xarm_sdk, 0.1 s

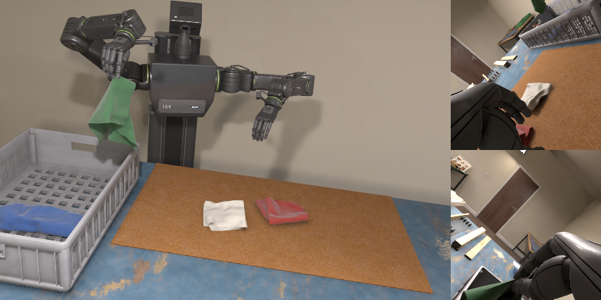R 615 -272 438, 44 -16 -89, 83 -30 47, 0, tips 13 33 105, 17 43 106, 2 38 105, -10 39 102, -23 40 92. L 445 232 177, 13 -11 -99, -75 63 -17, 40, tips 13 -13 104, 18 -66 105, 3 -65 105, -11 -66 102, -23 -68 92. Base. Camera 1890 -299 807, -88 25 -41, 23 97 10
right.set_servo_cartesian([614.6, -271.8, 437.9, 152.3, 0.4, 70.0])
right.set_gripper_position(0)
right.move_thumb(13.4, 32.9, 105.0)
right.move_index(17.4, 42.9, 105.6)
right.move_middle(2.1, 38.3, 105.3)
right.move_ring(-10.1, 38.5, 102.5)
right.move_little(-23.5, 39.7, 92.1)
left.set_servo_cartesian([445.0, 232.2, 177.5, -170.2, -0.3, -130.1])
left.set_gripper_position(422)
left.move_thumb(12.7, -12.9, 104.4)
left.move_index(18.0, -65.6, 105.0)
left.move_middle(3.3, -65.4, 105.3)
left.move_ring(-10.7, -66.3, 102.4)
left.move_little(-23.2, -67.7, 91.8)
base.move(0.0, 0.0, 0.0)

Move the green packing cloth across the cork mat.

right.set_servo_cartesian([631.6, -226.1, 438.4, 152.0, 0.0, 70.0])
right.move_thumb(15.8, 56.8, 94.3)
right.move_index(16.4, 28.3, 99.2)
right.move_middle(3.7, 33.3, 102.1)
right.move_ring(-10.2, 38.6, 102.5)
right.move_little(-23.4, 40.5, 92.0)
left.set_servo_cartesian([444.5, 232.4, 177.4, -170.1, -0.3, -130.1])
left.move_thumb(12.7, -13.0, 104.4)
left.move_index(17.8, -65.1, 105.8)
left.move_middle(3.4, -65.8, 105.1)
left.move_ring(-10.1, -66.5, 101.8)
left.move_little(-22.9, -67.7, 91.9)
